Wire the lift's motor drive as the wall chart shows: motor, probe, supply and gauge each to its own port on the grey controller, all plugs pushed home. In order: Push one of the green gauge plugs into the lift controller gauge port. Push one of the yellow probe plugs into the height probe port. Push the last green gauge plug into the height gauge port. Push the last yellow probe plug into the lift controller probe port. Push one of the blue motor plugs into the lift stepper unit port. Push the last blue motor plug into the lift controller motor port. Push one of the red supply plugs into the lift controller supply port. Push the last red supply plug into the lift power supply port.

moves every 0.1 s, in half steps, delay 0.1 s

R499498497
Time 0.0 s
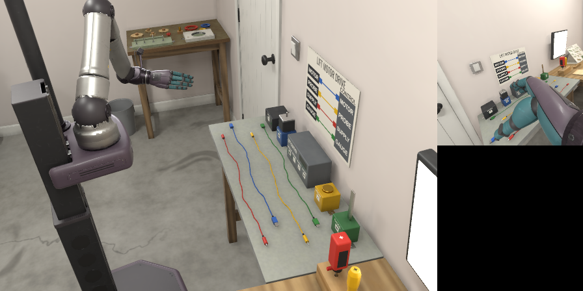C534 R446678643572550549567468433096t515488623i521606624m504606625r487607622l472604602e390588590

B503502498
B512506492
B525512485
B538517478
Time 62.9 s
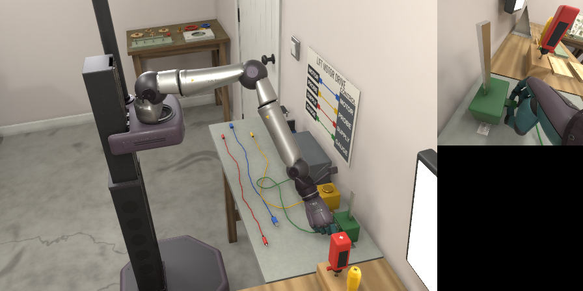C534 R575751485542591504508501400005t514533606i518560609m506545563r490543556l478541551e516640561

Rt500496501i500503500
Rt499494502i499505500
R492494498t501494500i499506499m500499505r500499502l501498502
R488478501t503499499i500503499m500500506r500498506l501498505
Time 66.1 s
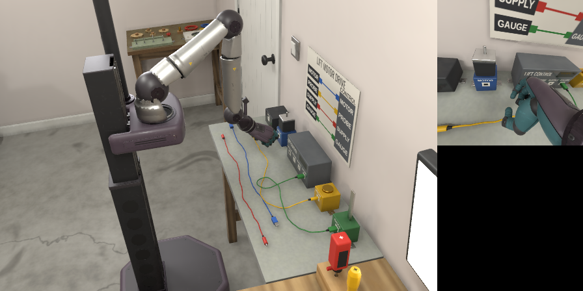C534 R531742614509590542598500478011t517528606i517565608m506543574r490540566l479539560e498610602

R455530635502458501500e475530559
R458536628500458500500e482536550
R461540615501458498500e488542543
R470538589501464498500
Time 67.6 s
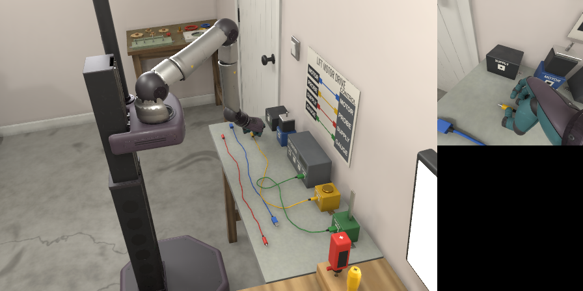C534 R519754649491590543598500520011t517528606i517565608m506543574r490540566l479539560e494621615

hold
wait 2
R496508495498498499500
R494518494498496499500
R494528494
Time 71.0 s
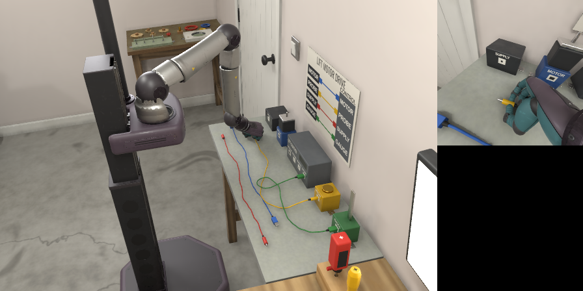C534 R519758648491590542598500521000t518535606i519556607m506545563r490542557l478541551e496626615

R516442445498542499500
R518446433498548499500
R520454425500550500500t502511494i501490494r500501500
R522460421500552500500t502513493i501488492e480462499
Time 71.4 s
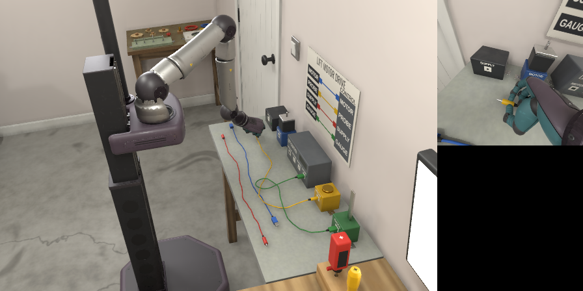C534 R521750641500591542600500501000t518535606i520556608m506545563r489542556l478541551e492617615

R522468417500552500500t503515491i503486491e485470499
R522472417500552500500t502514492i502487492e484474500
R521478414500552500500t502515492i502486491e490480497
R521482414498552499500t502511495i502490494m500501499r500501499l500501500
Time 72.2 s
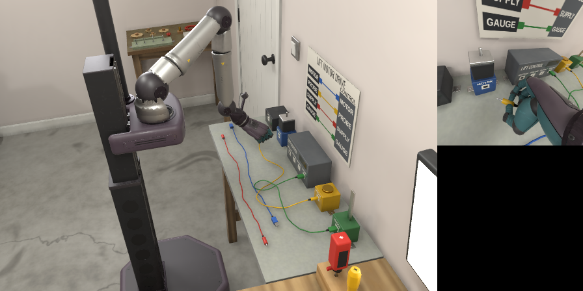C534 R530742613524591535583499444001t519535606i519556608m506546562r490544555l478542550e489609613

R526504414499552502500
R528508415499552502500
R528514415499552502500m500500501
R529518420500552500500
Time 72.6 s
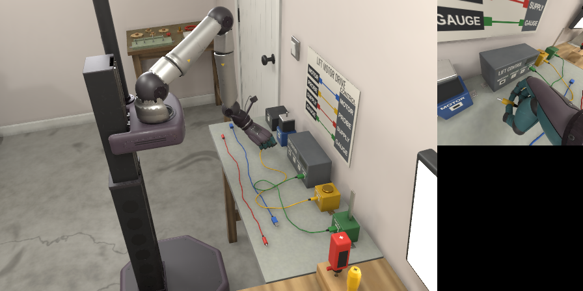C534 R534742601531591528567500425001t518535606i519556608m506546562r490543555l478542550e490610612

R531522421500552500500
R535524426500550500500
R540528435500548500500
R540528447499546502500
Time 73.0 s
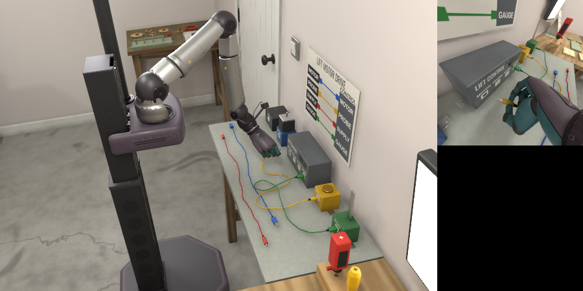C534 R540746587538591517540500408001t518535606i519556608m506546563r490543555l478542550e495615610

R538524464499538502500
R530520478499530502500
R520512488500518500500
hold
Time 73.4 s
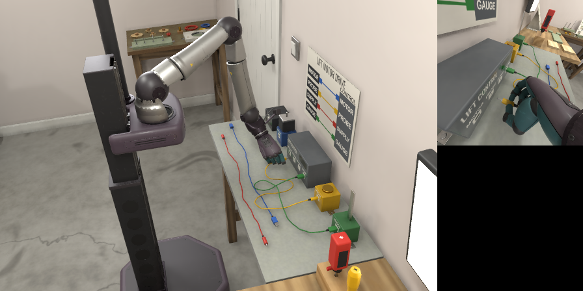C534 R546750581540591508521500402001t518535606i519556608m506546563r490543555l478542550e498619608

hold
hold
hold
R504502500501502503500
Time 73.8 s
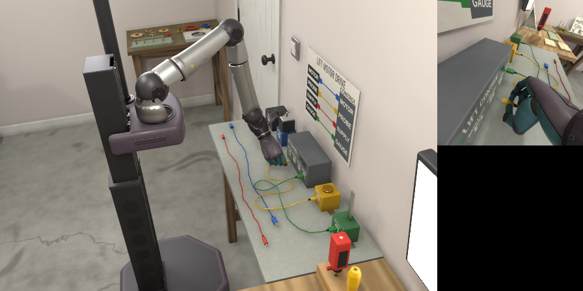C534 R547751581541591507518500402001t518535606i519556608m506546563r490543555l478542550e499619607

R510502503499504506500
R512502502
R512500502
R511500501
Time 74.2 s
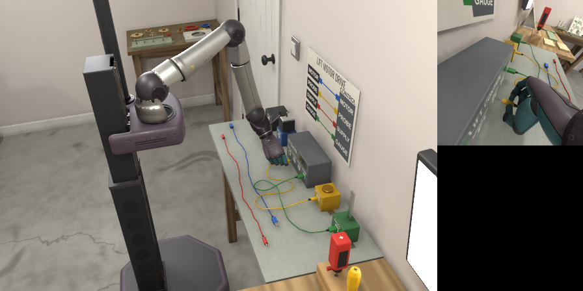C534 R549751581538592506517500401001t518535606i519556608m506546563r490543555l478542550e500620605

R509500500
R507500499
R507498499
R507498499
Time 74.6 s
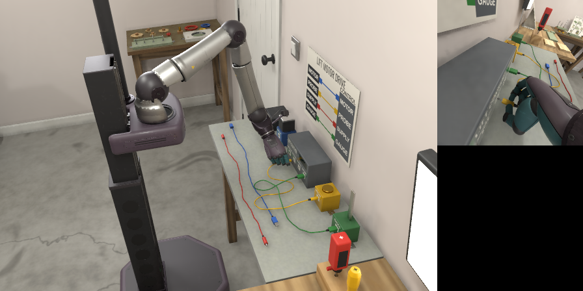C534 R550751582538592506517500401001t518535606i519556608m506546563r490543555l478542550e501620605

R507498499500502500500
R507498499
R508498498t502510495i502491494
Rt502512494i502489493
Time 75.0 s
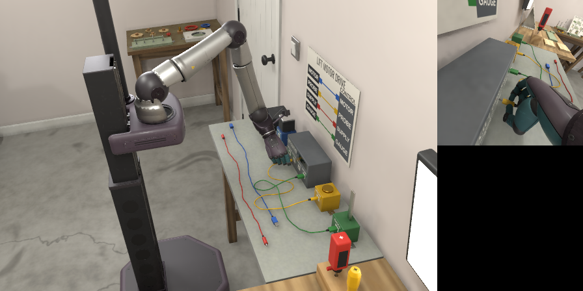C534 R551751582538592506516500401001t518535606i520556608m506546563r490543555l478542550e501620604

Rt503514492i502486491
Rt503516491i502484490
Rt503518489i503483488
Rt503520488i504482487
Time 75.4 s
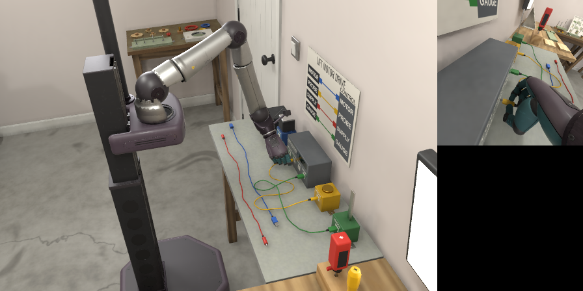C534 R552751582538592506516500401000t518535606i519556608m506546563r490543555l478542550e501620604

hold
R501498498501502498500
R504498497t504520488
R507500499500504500500
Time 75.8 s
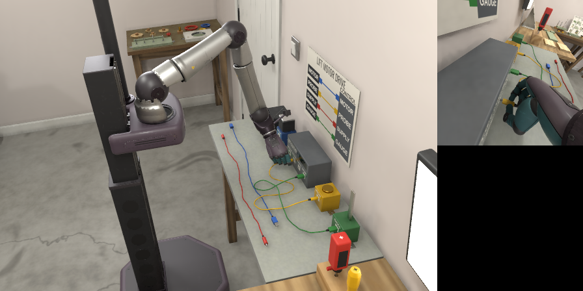C534 R552751582538592506515500401000t518535606i519556608m506546563r490543555l478542550e501620604

R510500499
R512498499500502500500
R514498499
R516498500
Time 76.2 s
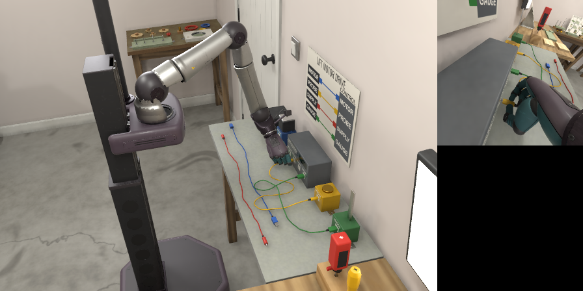C534 R552751582538592505514500401000t517535606i519556608m506546563r490543555l478542550e502621603

R518498501
R520498501
R518498501
R518498501
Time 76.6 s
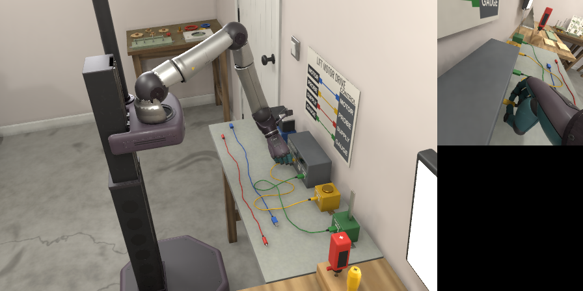C534 R554751582538592505514500401000t517535606i519556607m506546563r490543555l478542550e502621602

R520498501e503504499
R523498503
Rt504519488
hold
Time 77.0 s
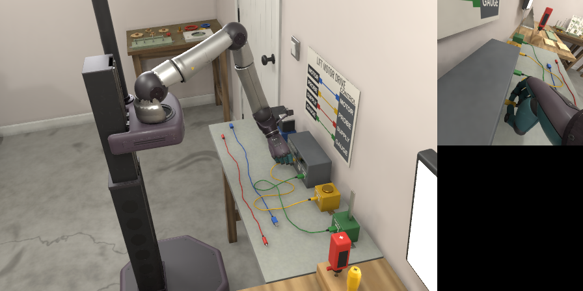C534 R554751582538592505514500401000t515536605i519556607m506546563r490543555l478542550e502622603

hold
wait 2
R505498498t503510495i502490494
R495498497500500500500t500499500i500499500
R493498496t500497500i500502500
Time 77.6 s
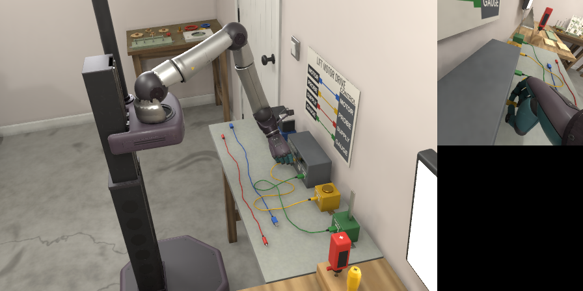C534 R555751582538592505514500401000t514536605i519556607m506546563r490543555l478542550e502622603

R493500496t500495502i499504500
R493500496t500496500
R493496496i500502500
R488478498500498500500t502500500i500503500m500499505r500499502l500499501
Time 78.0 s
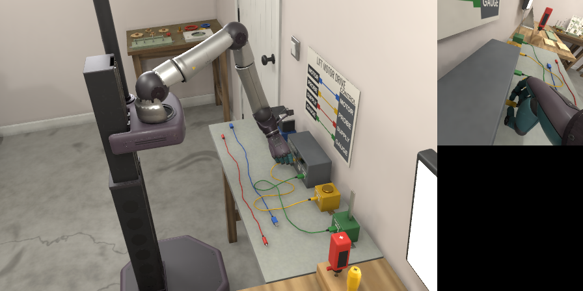C534 R554752582538592505514500401007t514531606i518560608m506546563r490543555l478542550e502621603

R481460501500494500500t503500501m500498507r500498506l501497503
R468450517501482498500m500498507r500498504l501498506
R455450537501468498500t502495501i499505500m500500505r500498506l501499504
R443458560501456498500m500500504r500499505
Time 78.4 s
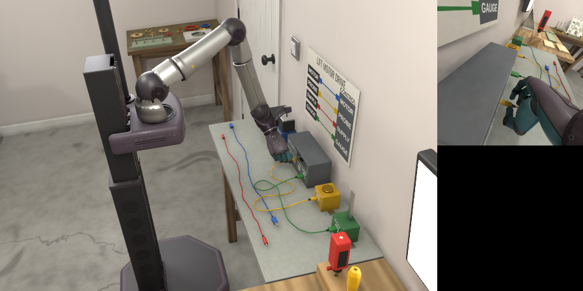C534 R552747583538592506517500401008t516531606i518563608m506544569r490541560l478540554e500616604

R436464577501450498500m500500503l500500502
R432472588500448500500t500499500r500500502
R431478595501448498500r500500502l500500502
R430484601501448498500
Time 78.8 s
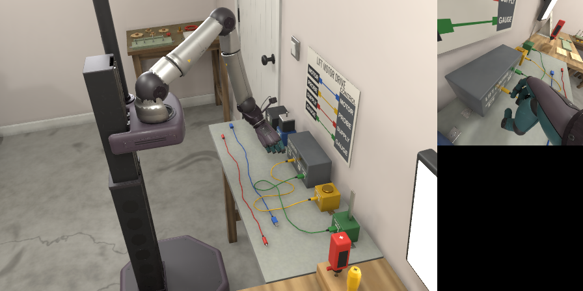C534 R542741596536592517544500410014t517526607i517567608m506543574r490540565l478540557e489608613

R431488603501448498500l501500501
R430492605503448499500l501500501
R429494607503448499500
R429498607503448499500l500499501
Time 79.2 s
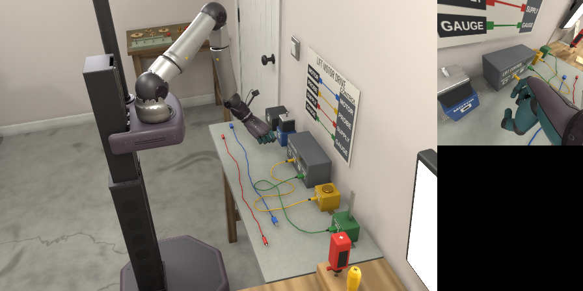C534 R532739611531592525564499424014t517526607i517567608m506543574r490540566l479540559e484606617

R430500610503446499500
R430506608503446499500e467506532
R430510608503446499500
R430514608503448499500
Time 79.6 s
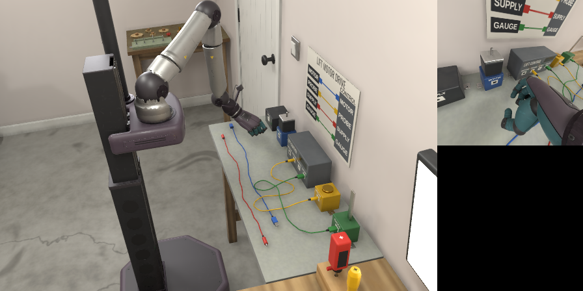C534 R521739629523591534584500445014t517526607i517567608m506543574r490540566l478539560e478606622

R430516608503448499500
R433520607503448499500
R432526604502448501500
R436530602503446499500
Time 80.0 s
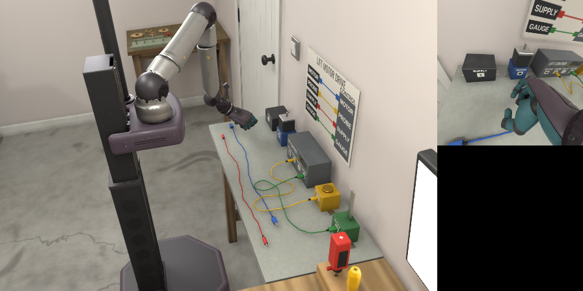C534 R510742646512591540596500471014t517526607i517567608m506543574r490540566l478539560e474609627

R438534598503448499500
R444542588503448499500
R449546577502452501500
R463544555502458501500
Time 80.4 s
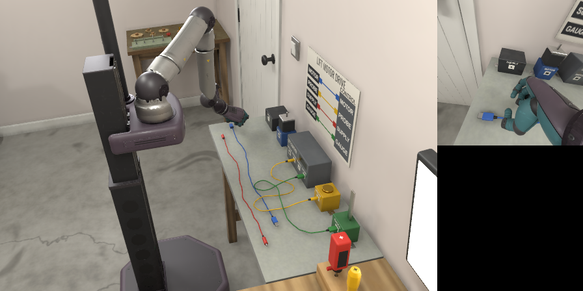C534 R500747663501591542600500499014t517526607i517567608m506543574r490540566l478539560e473614631

R474538536502468501500
R486526517
hold
R497504501501496498500
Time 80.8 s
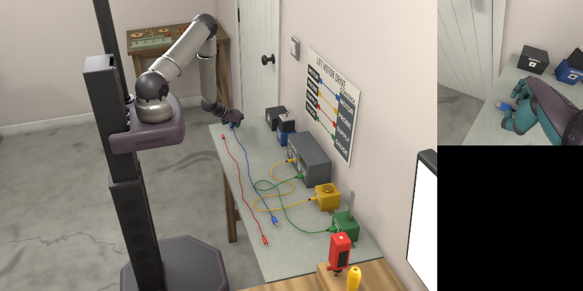C534 R495754671492590542598500519014t517526607i517567608m506543574r490540566l478539560e475622633

hold
hold
hold
R497508496
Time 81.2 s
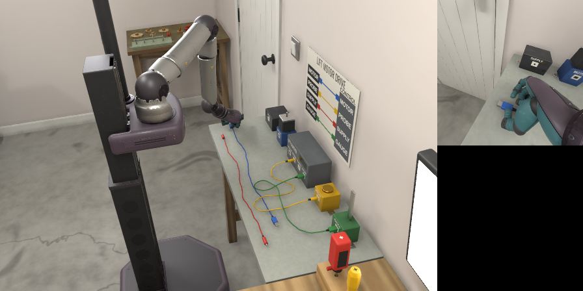C534 R495754671492590542598499520014t517526607i517567608m506543574r490540566l478539560e475622633

R496516495501498503500
R496524495
R497526496
R497524496500500500500
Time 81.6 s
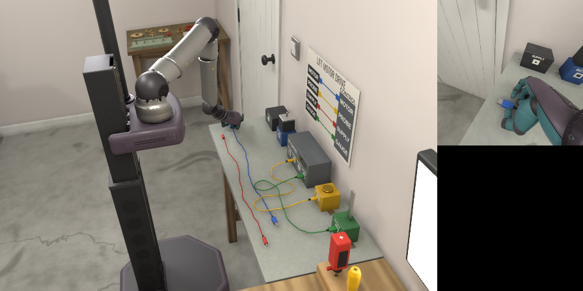C534 R495757670490590542598500521014t517526607i517567608m506543574r490540566l478539560e476624633

R499516497
R498510499
hold
hold
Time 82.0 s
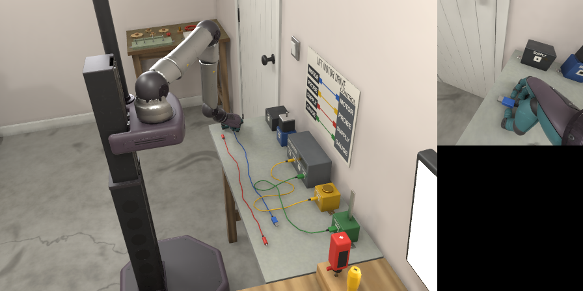C534 R495760671491590542598500521014t517526607i517567608m506543574r490540566l478539560e477627634

Rt501505500i501495500
hold
R499500497t500504500i500495500
Rt500502500i500495500
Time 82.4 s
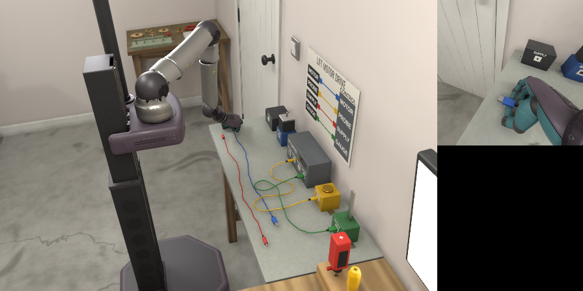C534 R495760671491590542598500521008t518530607i518563608m506543574r490540566l478539560e477628634

Ri501495500
Rt500502500i501495500
Rt500502498i501497498r500500499
Rt501511494i502490493m500500498r500500497l501501498
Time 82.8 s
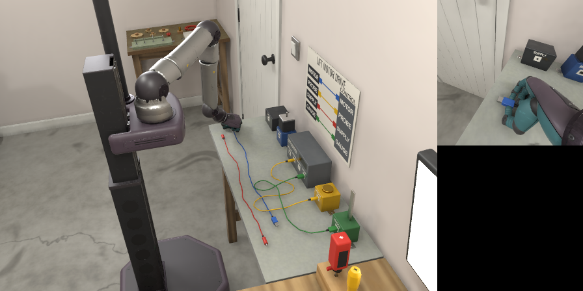C534 R495760671491590542598500521005t518531607i519559608m506543574r490540566l478539560e477628634

Rt502517490i503485489m500500497
Rt501512494i502488493m500500497r500500497l501500497
Rt500507496i501492495m500500497r500500497l501500497
Rm500500497r500500497
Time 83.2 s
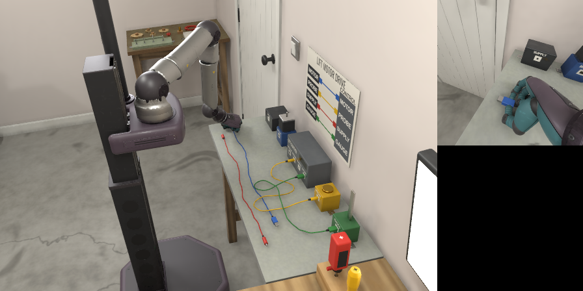C534 R495760670491590542598500521004t519533606i519559608m506544571r490540563l479539557e477628634

Rm500500497r500500497l500500498
Rm500500497r500500497l500500498
hold
Rm500500497r500501497l500501498
hold
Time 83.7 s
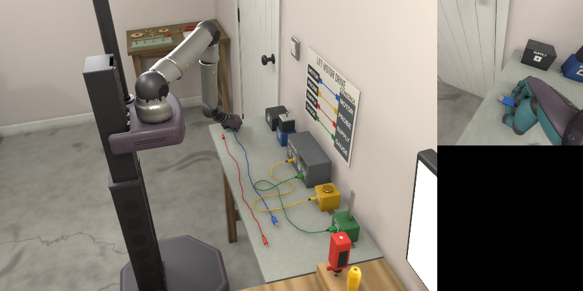C534 R495760671491590542598500521004t519533606i518560608m507544566r490540559l479540553e477628634

R499496497
R500482496500504500500m500501498r499501499l500501499
R501466494500510500500
R510452485500522500500e475452500
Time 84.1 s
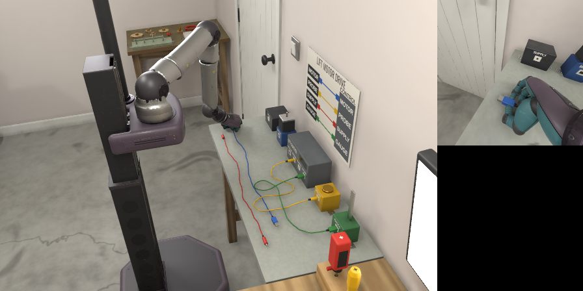C534 R495760670491590542598500521004t519533606i518560608m507544564r490541557l478541552e477627634

R518446475500532500500r500502499
R526448464500542500500
R532452458500548500500
R536458451498550499500t500509495i502489494
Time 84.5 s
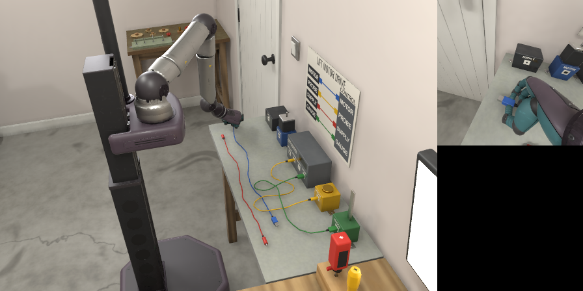C534 R498751667498590543600501503005t519533606i518560608m507545563r490543556l478541551e472618633

R538464450498552499500t500511494i503487493
R539470448498552499500t500510495i503488493l500501499
R540476447498552499500t500511494i502487492
R540480447500552500500t500508496i499490494
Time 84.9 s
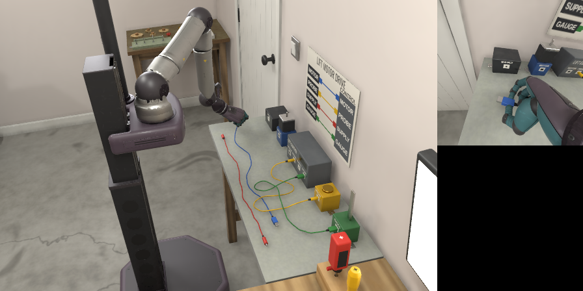C534 R505746659510591541597500475004t518533606i522559608m507545563r490543556l478542551e470613632

R539484444500552500500i497490494m500501499
R540488442500552500500t501506496i496492495
R542490443497552501500
R544494444497550501500
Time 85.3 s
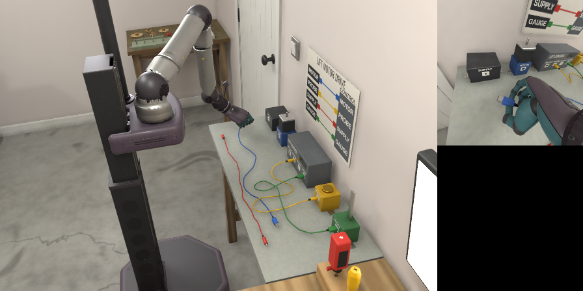C534 R512744650521590537586500449005t518533606i519560608m506546562r490543556l478542550e471611631

R543498446499550502500
R543504446500550500500
R545508447500552500500
R545510447498552499500
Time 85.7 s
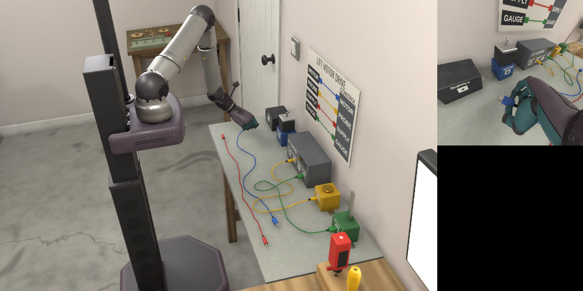C534 R519744642530591529569501428005t519533606i518560608m506546562r490543556l478542550e475612629

R546514448499552502500
R549518451499552502500
R551520455499550502500
R553524460500548500500
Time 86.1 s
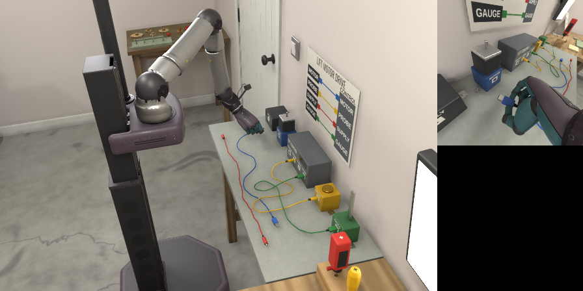C534 R526746635536591521549500413005t519533606i518560608m506546562r490543556l478542550e480615626

R552524467500546500500
R545522476500538500500
R537516486500530500500
R523510494
